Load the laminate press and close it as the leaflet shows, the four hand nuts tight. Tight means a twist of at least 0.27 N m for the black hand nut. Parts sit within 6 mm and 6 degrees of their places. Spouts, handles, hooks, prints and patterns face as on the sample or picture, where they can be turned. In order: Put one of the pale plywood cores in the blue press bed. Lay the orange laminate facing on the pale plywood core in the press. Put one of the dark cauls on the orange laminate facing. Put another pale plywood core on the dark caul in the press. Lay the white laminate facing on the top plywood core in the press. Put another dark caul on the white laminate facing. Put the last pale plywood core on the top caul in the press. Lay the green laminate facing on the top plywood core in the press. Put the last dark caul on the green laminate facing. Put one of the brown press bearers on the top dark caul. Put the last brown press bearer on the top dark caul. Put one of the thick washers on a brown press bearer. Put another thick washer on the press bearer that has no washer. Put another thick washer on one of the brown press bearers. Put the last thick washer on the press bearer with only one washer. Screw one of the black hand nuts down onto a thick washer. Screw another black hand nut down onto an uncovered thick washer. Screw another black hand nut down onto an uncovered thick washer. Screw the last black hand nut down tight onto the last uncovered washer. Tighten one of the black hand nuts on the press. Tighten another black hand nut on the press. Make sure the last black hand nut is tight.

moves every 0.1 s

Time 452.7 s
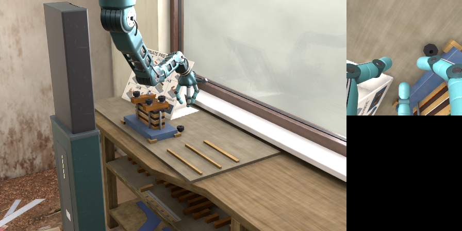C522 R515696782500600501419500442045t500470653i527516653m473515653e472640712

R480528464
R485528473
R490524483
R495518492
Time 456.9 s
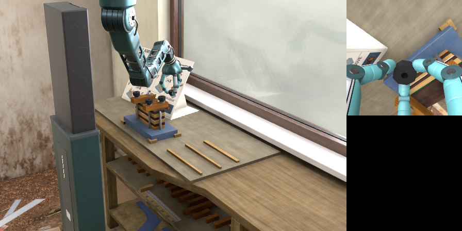C522 R496681791500600500435500424030t500477652i520512652m480512652e466639715

R460477520500486501500
R455482512500486501500
R453488505500486500500
R458495498500488500500
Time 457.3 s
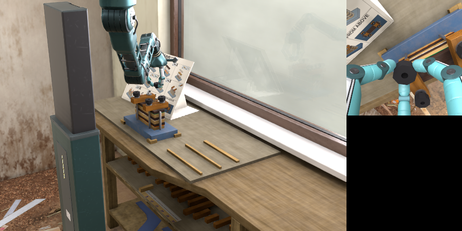C522 R477674795500600500453500412030t500477652i520512652m480512652e459638719

R467501495500492501500
R479505496500495501500
R490507497
R496504499500499500500
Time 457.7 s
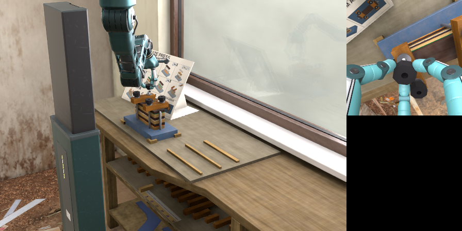C522 R469676793500600500458499409030t500477652i520512652m480512652e455640716

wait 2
R501500500
R501501500
R501504500
R501508500
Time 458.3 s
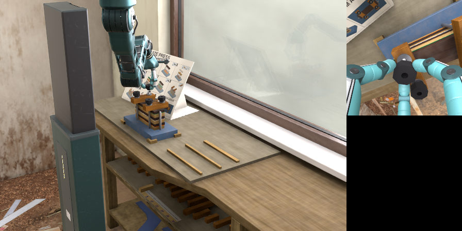C522 R469677794500600500459500409030t500477652i520512652m480512652e455640716

R501509500
R500508500
R500508500501500500500
R500508500i485492493m514493494
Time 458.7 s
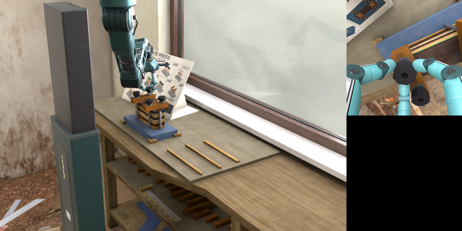C522 R469680794500600500459500409030t500477652i520512652m480512652e455641715

Ri485492493m514493494
Rt500510497i485493494m514493494
Ri485493493m514493493
Ri485493493m514493493
R501502500500501500500t500511496i484492493m516492493
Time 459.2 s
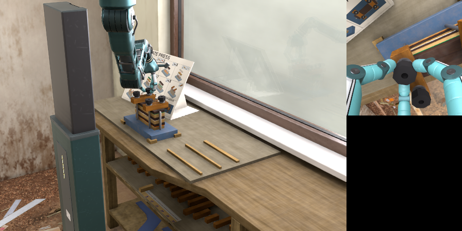C522 R469681794500600501459501409030t500477652i520512652m480512652e455641714

R501501499500507500500t500512495i483491492m517492492
R500500499499515500500i483491492m517492492
R500500499499530500500i483491492m517492492
R500500499499544500500i483491492m517492492
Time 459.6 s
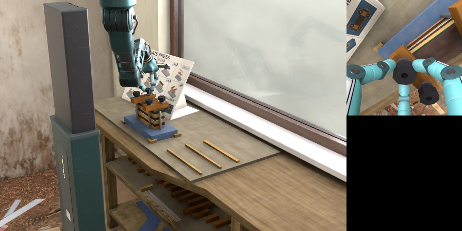C522 R469681794500600500432500427030t500477652i520511652m480512652e453640716

R500500499500551500500i483491492m517492492
R500500499500552500500i483491492m517492492
R500500500500552500500i483491492m517492492
R500500500499552501500i483492492m517492492
